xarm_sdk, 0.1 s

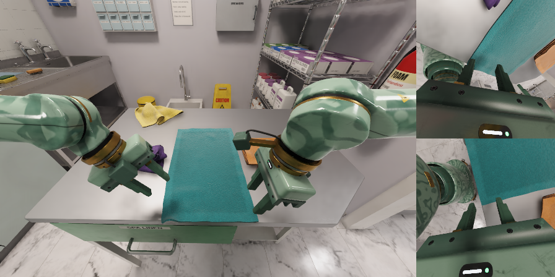R 378 -107 925, -2 22 -98, 100 0 -2, 44. L 415 128 920, 5 -45 -89, 49 -77 41, 45. Base. Head 0 40. Camera 225 0 1223, 77 0 -64, 0 -100 0
right.set_servo_cartesian([378.4, -106.8, 925.4, -179.0, -12.8, 89.7])
right.set_gripper_position(343)
left.set_servo_cartesian([415.1, 127.8, 920.3, 155.3, 10.4, 27.5])
left.set_gripper_position(345)
base.move(0.0, 0.0, 0.0)
head.move(0.0, 39.9)

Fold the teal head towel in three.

right.set_servo_cartesian([390.9, -103.6, 929.9, -179.4, -12.3, 89.8])
right.set_gripper_position(374)
left.set_servo_cartesian([423.6, 127.3, 926.0, 159.3, 12.0, 36.7])
left.set_gripper_position(368)
base.move(0.2, 0.1, 0.0)
